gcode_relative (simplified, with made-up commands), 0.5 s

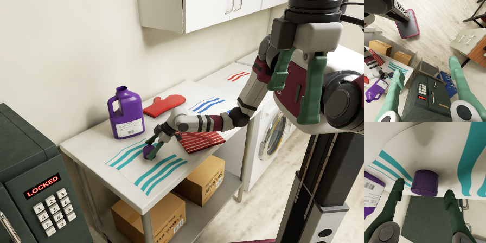R 562 -238 40, 67 5 -74, -7 100 0, 90. L 271 287 540, 0 0 -100, 0 100 0, 100. Camera 472 628 727, -6 -84 -54, -100 8 -2

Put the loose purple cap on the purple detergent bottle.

T1 G91 G1 X12.9 Y0.4 Z-14.5
